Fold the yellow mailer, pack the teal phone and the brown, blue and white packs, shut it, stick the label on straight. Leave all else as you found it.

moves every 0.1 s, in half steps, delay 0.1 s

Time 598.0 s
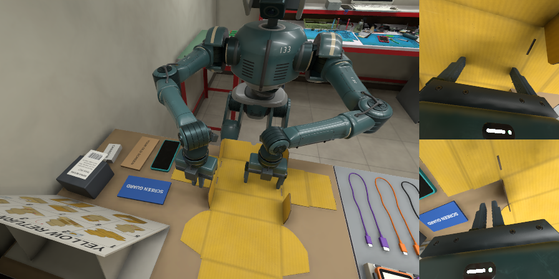C545 R485633335499600502591502459017e459582404 L540650344499600499597500476099e612592363

R497476496507566505540 L502526500480500502500
R503480495507566505540 L502528500480500502500
R509484492507566505540 L502530500478500502500
R513488491507564503540 L502530500478500500500
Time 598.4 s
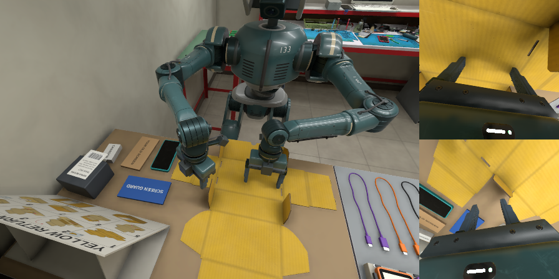C545 R485627335498600507563507423053e463579402 L540650344496599484597500476099e615591363

R520492490507564503532 L502532500484500499500
R524496487507566505500
R526500487507566505500
R528502486507564505500
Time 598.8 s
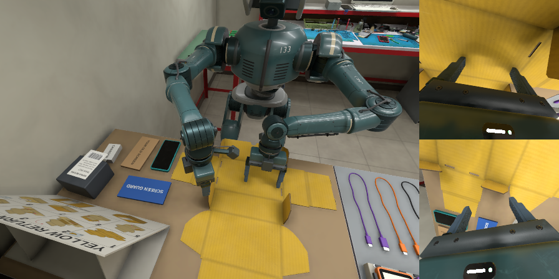C545 R490625334500599513521513403089e470578399 L540649344493596474597500476099e618590364

R526514487507560503500
R522536490505552503500
R515558493503536504500
R505574495502516502500
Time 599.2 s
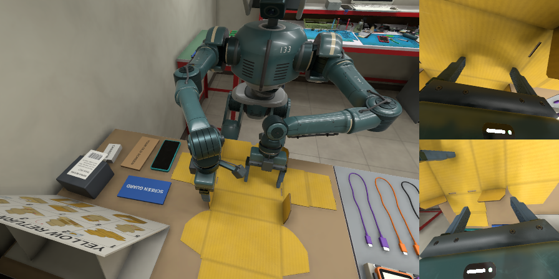C545 R495629332504599516481517403090e478579396 L540649344493596474597500476099e618590364

R501564496
R499536496
hold
hold
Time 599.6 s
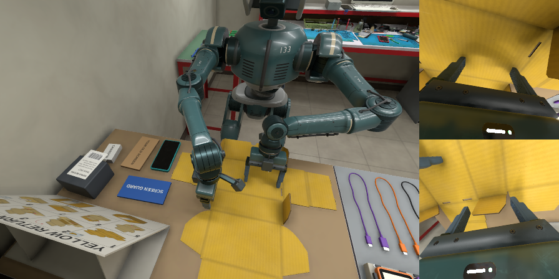C545 R496639332504598517477517404090e480585396 L540649344493596474597500476099e618590364

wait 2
R498506502 L502536500
R499506506
R502502510
R504498511
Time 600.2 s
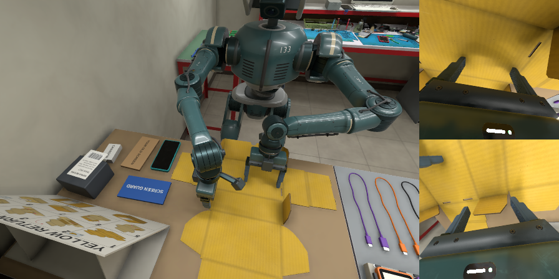C545 R496639333504599517477517404090e478585396 L540649344493596474597500476099e618590364

R503492514
R503488518
R507482523e468484512
R508480529 Le490506500
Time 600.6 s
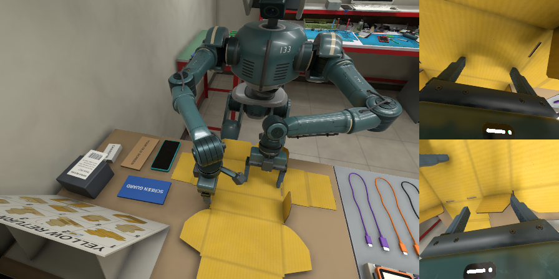C545 R496637335503599516477516404091e472584398 L540649344493596474597500476099e618590364

R509482535504500499500
R510484539
R511488545
R511492549
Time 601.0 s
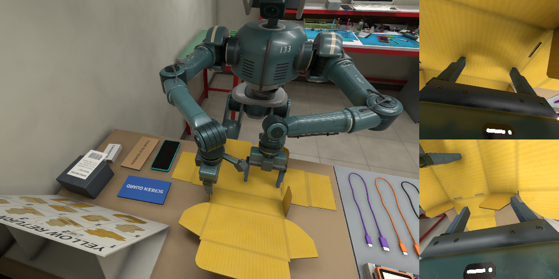C545 R498631341503599514476514404091e465580401 L540649344493596474597500476099e618590363

R514500552509500496500
R515508556511500496500
R513520557
R512530553
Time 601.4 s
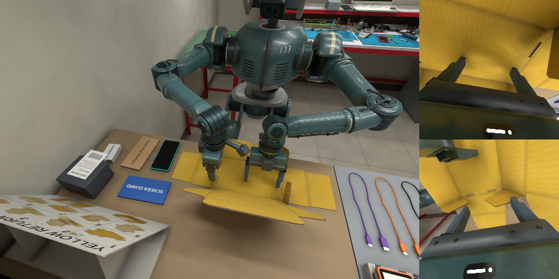C545 R500627350504599514476515404090e458579405 L540649344493596474597500476099e618590364

R509536537
R504536520
R502534508
hold
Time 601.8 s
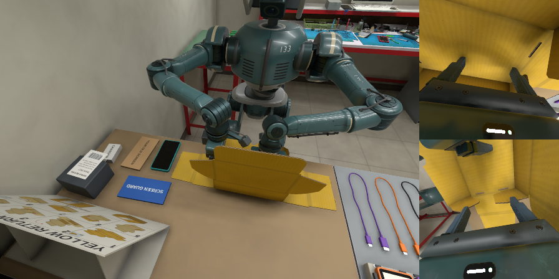C545 R502628358504599514476514404089e454580408 L540649344493596474597500476099e618590364

hold
hold
hold
R498534500 L502494508504492499500
L498454521504486501500
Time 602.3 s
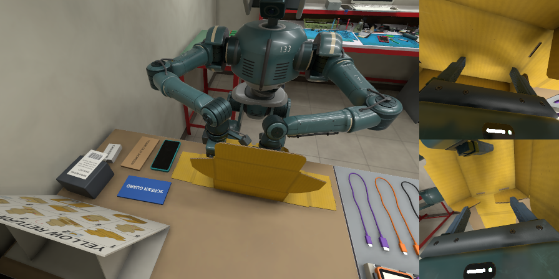C545 R502628358504599514476514404089e453580408 L540649344493596474597500476099e618590364

L492422540500488502500
L488418565
L491434581
L499452590
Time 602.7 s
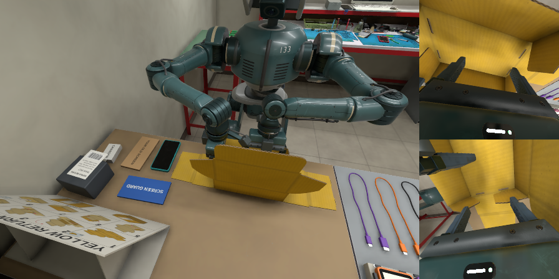C545 R502628358504599514476514404089e453580409 L539635355493596474598502482100e617584363

L510474596
L521494600502500500500
L526508601
L524522595
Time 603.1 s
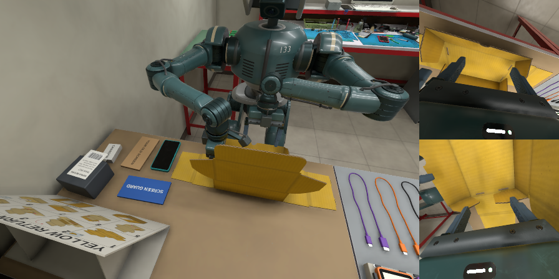C545 R502628358504599514476514404089e453580409 L542630376493596474598502482100e615580363

L513556559
L503582514
L492550471
L485500444
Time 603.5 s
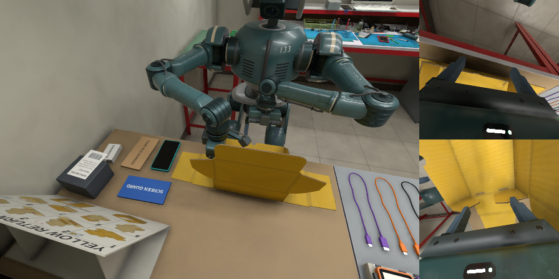C545 R502628358504599514476514404089e453580409 L544641386494596474598501482100e612585363

L484474440
L488480447
L489490453
L488498458
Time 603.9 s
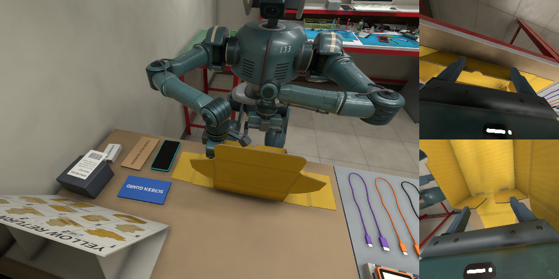C545 R502628358504599514476514404089e453580409 L541637375494597475598502482100e615584363

L492502471
hold
hold
hold
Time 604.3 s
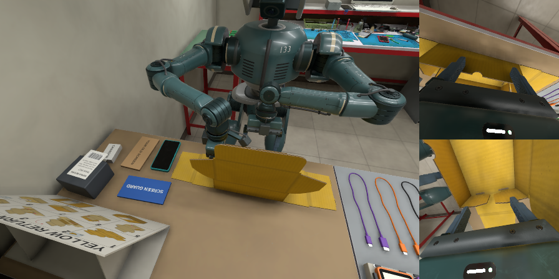C545 R502628358504599514476514404089e453580409 L540636371494597475598502482100e615583363

hold
R501538506504498499493 L497504493500500500460
R502540510498500500500 L496504491500500500460
R502538512494500501500 L497502493500500500460
R502536510493500503500 L499502494500498500460
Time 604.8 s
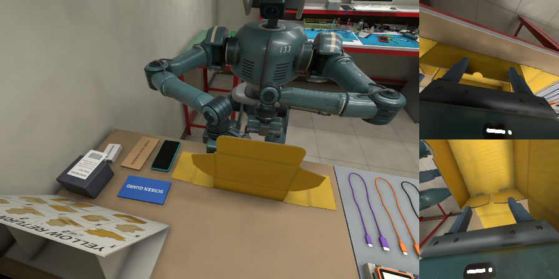C545 R503630359502600508475509403081e452580410 L540637370494597475598502482085e615583363

R502534510493498503500 L499502496500498500460
R502532510492498502500 L506502499502500500460
L538496517504504499460
L574488533507508497460
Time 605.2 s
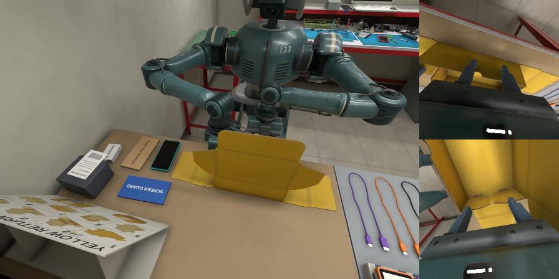C545 R503631360500600498475499403081e449580412 L541636370494597475598502482049e615583363

L599486516509510496460
L605488486511510496465
L606490467511508496500
L603490462511508496500
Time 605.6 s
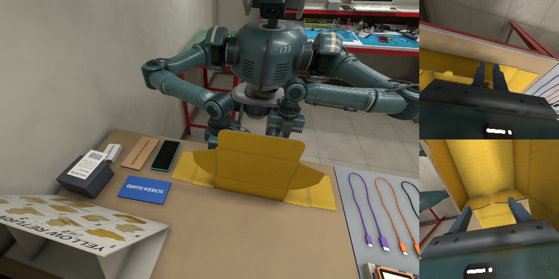C545 R503631360501600500475500403081e449580412 L561633372494598482597501475013e634582367

L596500451509510496500
L587510436509510494500
L577520424511508494500
L568524418511508494500
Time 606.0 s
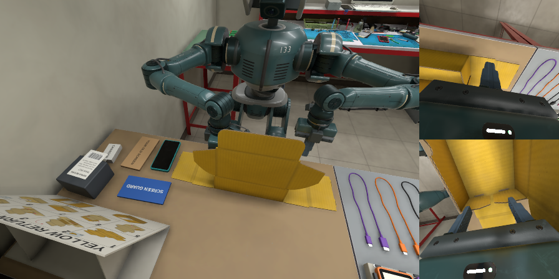C545 R503631360501600500476500403081e449580412 L581634361496599489595500469000e655582377

L565526414509510496500
L565528414507510497500
L567530414507510497500
L562532419507508497500
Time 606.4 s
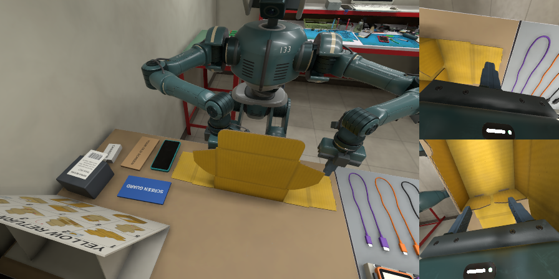C545 R503631360501600500476500403081e449580412 L595639343498600496593500463000e661584381

L542542443506506497500
L519554472
L504550491500502498500e495510497
L502536498e498504498
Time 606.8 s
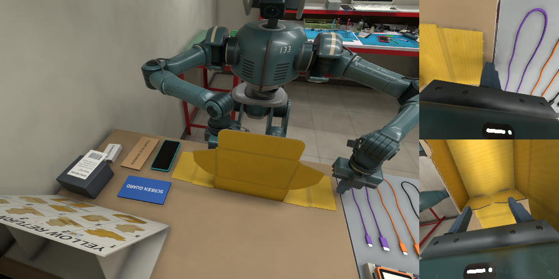C545 R503631360501600500476500403081e449580412 L603648333499600500591500460000e660587381

L498518498
L498508498
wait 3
L495504497
L491502496502502500500
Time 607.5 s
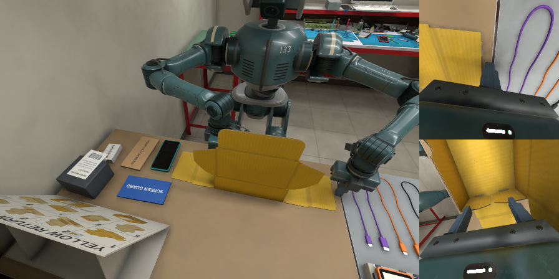C545 R503631361501600500476501403081e449580412 L603651333500600499591500459000e660587381

L483502497
L480502500
L486502503
hold
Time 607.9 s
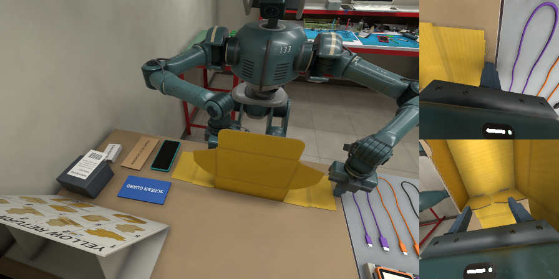C545 R503631361501600500476501403081e449580412 L601651333500600500591500459000e658588379

hold
hold
hold
L492494502496500503500
L490486502491500506500
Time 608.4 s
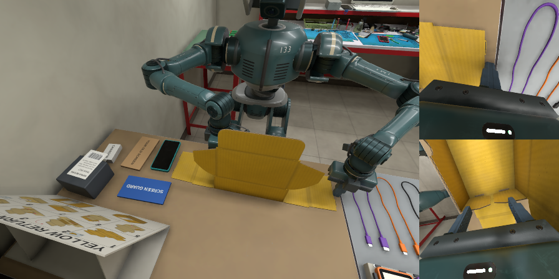C545 R503631361500600501476501403081e449580412 L601651333501600500591499459000e658588379

L490480502482502510500
L488478502470502514500
L486482503465502517500
L486488503465500517500
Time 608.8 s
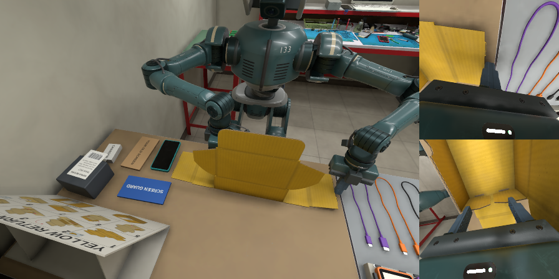C545 R503631361500600501476501403081e449580412 L600647333495598483591498459000e663587383

L486492503465500517500
L488494502465500517500
L487498505471494520500
L487498505479486527500
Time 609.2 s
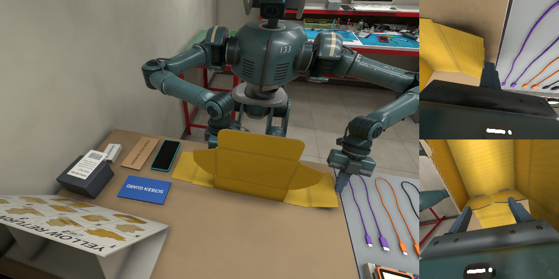C545 R503631361500600501476501403081e449580412 L600645333486590458592497462000e671587392

L487498507492478532500
L487498509507474537500
L487496507518480539500
L487494507524490540500
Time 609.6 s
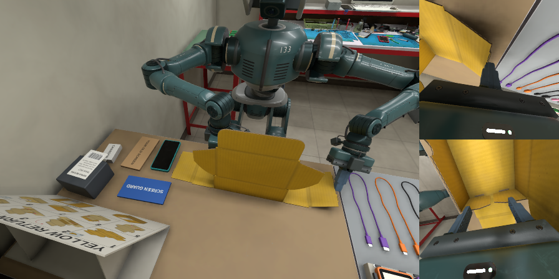C545 R503631361501600501476501403081e449580412 L599644334474584452596517478000e675587398

L485486507530500537500
L481480508535508534500
L475468507539514531500
L469458508541520531500
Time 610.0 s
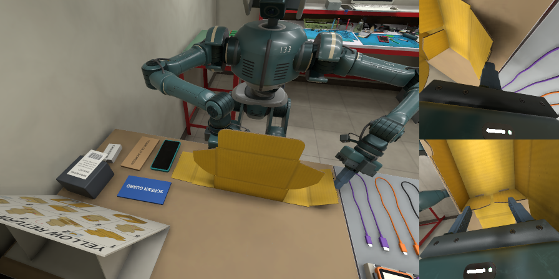C545 R503631361500600500476501403081e449580412 L597641335453583470588544484000e677586401

L461452510541528531500
L457454510538532529500
L451462509534532526500e461504448
L449472510528528521500e457504447
